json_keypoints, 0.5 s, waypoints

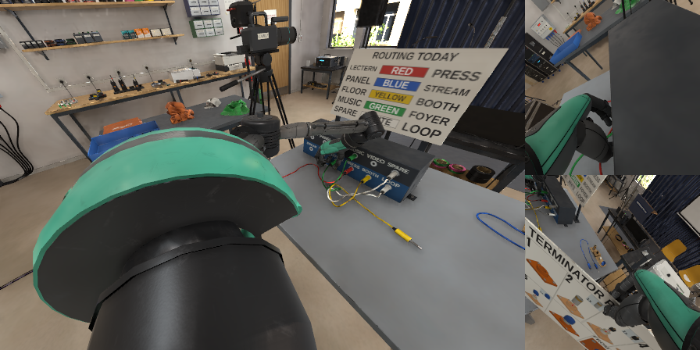R 582 -330 372, -6 0 -100, 71 70 -4, 0, tips 16 40 125, 21 53 126, 5 51 123, -13 48 122, -27 49 108. L 488 527 48, 4 3 -100, 52 -85 0, 31, tips 15 -24 124, 24 -70 125, 6 -70 125, -9 -40 65, -21 -39 59. Base. Head 69 37. Camera 73 81 479, 23 74 -63, 93 -36 -9
{"right": {"points": [589.8, -330.1, 492.0, 575.1, -337.1, 372.7, 589.4, -323.0, 371.8], "thumb": [15.7, 40.2, 124.5], "index": [21.0, 52.9, 126.1], "middle": [4.9, 51.2, 122.9], "ring": [-12.5, 48.4, 121.6], "little": [-27.2, 49.5, 108.4]}, "left": {"points": [483.2, 523.6, 167.8, 501.4, 505.2, 48.0, 475.1, 548.4, 48.0], "thumb": [15.0, -24.0, 124.3], "index": [23.9, -69.6, 125.4], "middle": [6.5, -69.5, 125.2], "ring": [-9.5, -40.1, 65.3], "little": [-21.2, -39.0, 59.3]}, "base": [0.0, 0.0, 0.000], "head": [1.204, 0.652]}

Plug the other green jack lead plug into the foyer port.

{"right": {"points": [589.3, -330.2, 493.1, 574.7, -337.1, 373.7, 589.0, -323.0, 372.9], "thumb": [15.9, 73.2, 107.5], "index": [18.9, 29.7, 114.9], "middle": [4.6, 43.3, 118.3], "ring": [-11.3, 45.1, 120.1]}, "left": {"points": [425.4, 493.7, 244.9, 439.0, 436.3, 137.5, 432.4, 483.9, 122.9], "thumb": [15.0, -24.1, 124.4], "index": [23.9, -69.4, 125.4], "middle": [6.4, -69.2, 125.2], "ring": [-9.5, -40.2, 66.1], "little": [-21.0, -39.1, 59.5]}, "head": [1.203, 0.651]}
